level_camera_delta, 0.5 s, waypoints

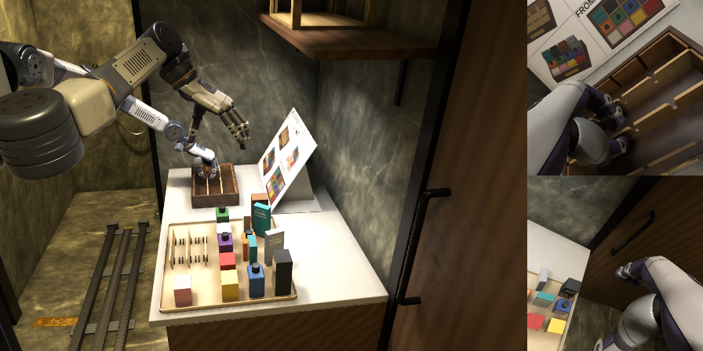R -96 326 785, 0 100 0, 100 0 -8, 96, tips 15 -12 123, 21 106 124, 4 106 125, -13 107 122, -28 104 102. L -212 716 1350, 4 100 1, -99 4 -16, 13, tips 15 -33 124, 24 -61 126, 6 -61 126, -10 -41 62, -22 -39 57. Base. Camera 772, 1 47 88, 100 -1 0

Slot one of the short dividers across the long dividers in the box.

R500500500 L498448436499501501501t500500500i500500500m500500500r500500503l500500502
